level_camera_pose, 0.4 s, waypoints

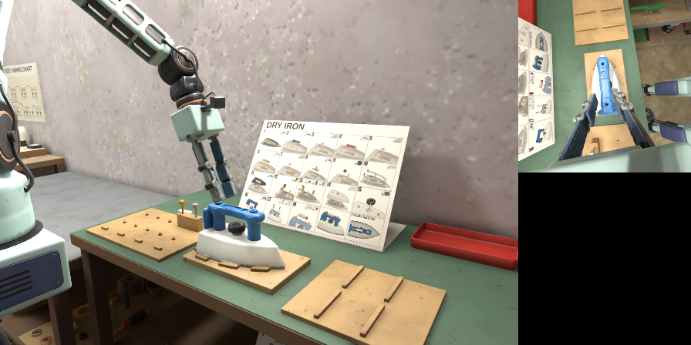R -83 212 747, 32 92 -23, -48 -5 -88, 34. Base. Camera 1204, 0 23 97, 100 2 0
R479553437532592477452495412034 B500500500

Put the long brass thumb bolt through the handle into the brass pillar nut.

R470553448523596483511480403029
